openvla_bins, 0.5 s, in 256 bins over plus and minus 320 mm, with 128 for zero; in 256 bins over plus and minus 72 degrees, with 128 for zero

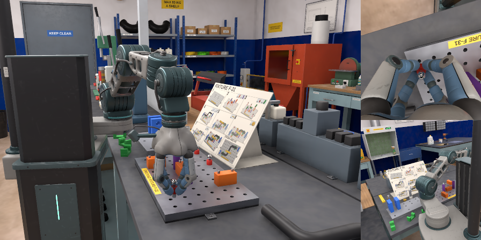R -15 167 744, 0 97 22, 66 -17 73, 14, tips 0 -16 156, 17 0 156, 0 16 156, -16 0 156. Base. Camera 401, -1 -98 -22

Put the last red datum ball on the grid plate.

129 134 128 128 128 128 0 128 128 128 128 128 128 128 128 128 128 128 128 128 128 128
